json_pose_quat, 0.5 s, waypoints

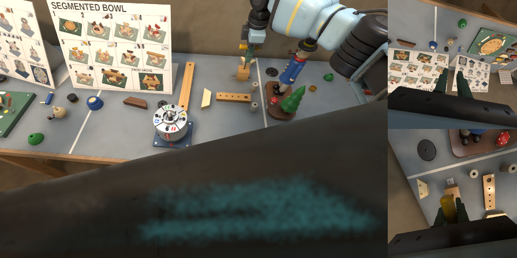R 611 -369 108, 0 -2 -100, -93 35 0, 18. L 467 380 315, 58 -1 -82, 30 94 19, 21. Base. Head -15 60. Camera 108 -17 543, 48 -13 -87, -26 -97 0
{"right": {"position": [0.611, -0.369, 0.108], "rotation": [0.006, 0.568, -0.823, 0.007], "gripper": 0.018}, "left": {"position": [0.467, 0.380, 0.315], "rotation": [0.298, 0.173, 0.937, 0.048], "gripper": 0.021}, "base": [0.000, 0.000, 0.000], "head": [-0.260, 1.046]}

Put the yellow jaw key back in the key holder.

{"right": {"position": [0.611, -0.369, 0.071], "rotation": [0.006, 0.568, -0.823, 0.006], "gripper": 0.000}}
